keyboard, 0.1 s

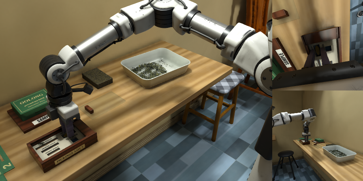R -220 556 586, 0 100 0, 67 0 -74, 20. Base. Camera 1375, 0 57 82, 100 1 0

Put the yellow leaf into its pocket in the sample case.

> a1 r5 z9
